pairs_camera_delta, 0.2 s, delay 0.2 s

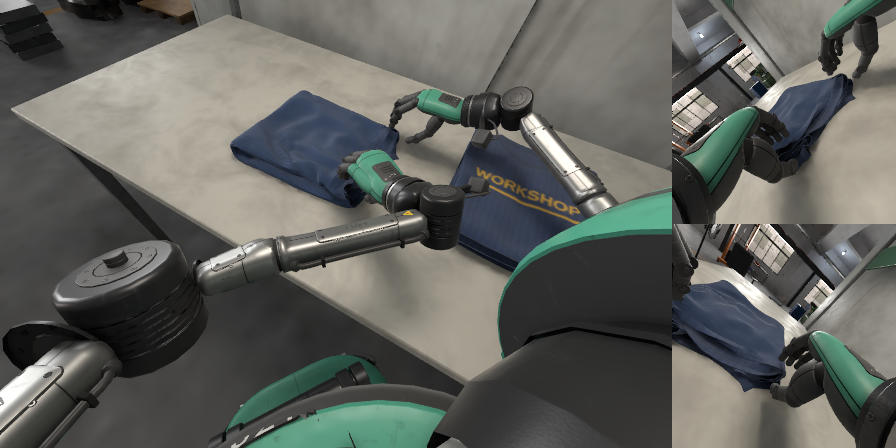R 157 -220 623, -46 25 85, -71 -68 -19, 38, tips 15 20 124, 21 73 125, 4 73 125, -13 74 122, -28 76 109. L 56 -77 524, -25 17 95, 36 93 -7, 38, tips 15 -20 124, 21 -73 125, 4 -73 125, -12 -74 122, -27 -75 110. Base. Head -25 48. Camera 443, 7 -55 -83

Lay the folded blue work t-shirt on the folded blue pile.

R: position x=+1 y=-25 z=-36 rotation rx=-0.1 ry=+0.0 rz=-0.1 grip=+1 thumb thumb_x=+0 thumb_y=-1 thumb_z=+0 index index_x=+0 index_y=+1 index_z=+0 middle middle_x=+0 middle_y=+0 middle_z=+0 ring ring_x=+0 ring_y=+0 ring_z=+0 little little_x=+0 little_y=+0 little_z=+0 | L: position x=+1 y=-26 z=-36 thumb thumb_x=+0 thumb_y=+1 thumb_z=+0 index index_x=+0 index_y=-1 index_z=+0 middle middle_x=+0 middle_y=-1 middle_z=+0 ring ring_x=+0 ring_y=+0 ring_z=+0 little little_x=+0 little_y=+0 little_z=+0 | base forward=+0 left=+0 turn_left=+0.0
